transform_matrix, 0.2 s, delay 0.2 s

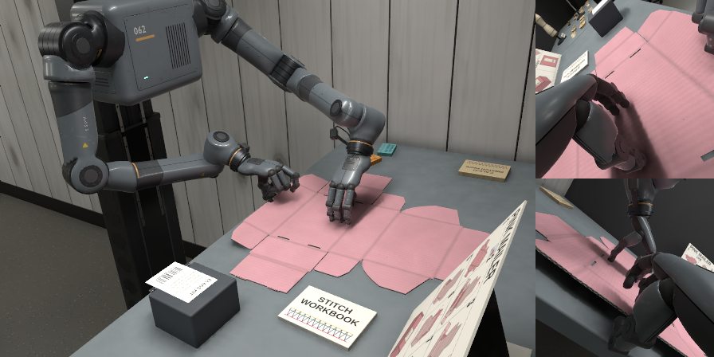R 407 71 19, 45 5 -89, 89 7 45, 27, tips 18 17 107, 27 76 109, 6 44 75, -13 40 66. L 576 83 18, 1 -1 -100, -5 100 -1, 70, tips 16 -2 123, 27 -89 125, 6 -87 124, -16 -91 121. Base. Camera 1089 -875 627, -55 72 -43, 81 58 -8
right matrix: -0.084 0.888 0.452 0.407 0.996 0.070 0.047 0.071 0.010 0.454 -0.891 0.019; gripper: 0.027; thumb: 0.018 0.017 0.107; index: 0.027 0.076 0.109; middle: 0.006 0.044 0.075; ring: -0.013 0.040 0.066
left matrix: -0.999 -0.046 0.008 0.576 -0.046 0.999 -0.010 0.083 -0.008 -0.010 -1.000 0.018; gripper: 0.070; thumb: 0.016 -0.002 0.123; index: 0.027 -0.089 0.125; middle: 0.006 -0.087 0.124; ring: -0.016 -0.091 0.121
base: 0.000 0.000 0.000

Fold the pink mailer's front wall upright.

right matrix: -0.046 0.897 0.439 0.427 0.999 0.036 0.032 0.071 0.013 0.440 -0.898 0.020; thumb: 0.018 0.017 0.108; index: 0.027 0.077 0.109
left matrix: -0.999 -0.046 -0.004 0.573 -0.046 0.999 0.002 0.086 0.004 0.002 -1.000 -0.003; gripper: 0.068; thumb: 0.017 -0.005 0.124; middle: 0.006 -0.089 0.125; ring: -0.017 -0.091 0.121
